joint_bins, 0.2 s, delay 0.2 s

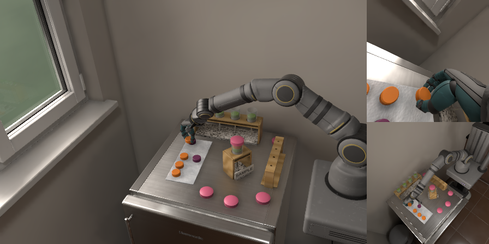R joints 15 54 14 67 -47 33 55, 671 -102 66, 0 0 -100, 86 -51 0, 29, tips 13 19 104, 18 59 105, 3 60 105. Torso joints 574. Base. Camera 177 933 906, 37 -75 -55, -92 -39 -8

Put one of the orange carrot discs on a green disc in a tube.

141 100 128 157 134 125 124 43 128 128 128 128 128 128 128 128 128 128 128 128 128
